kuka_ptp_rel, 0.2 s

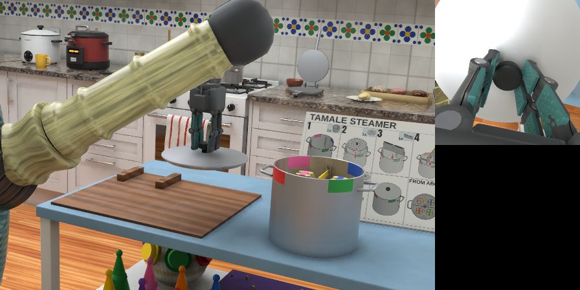R joints 142 48 47 113 -60 -78 36, 650 -248 212, 0 0 -100, 23 -97 0, 33. Torso joints 486. Camera -543 -1225 566, 77 60 -23, 63 -78 5

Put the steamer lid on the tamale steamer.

PTP_REL {A1 1.55, A2 1.97, A3 -0.30, A4 -3.25, A5 0.43, A6 -3.62, A7 -4.17}
GRIP(23.6)
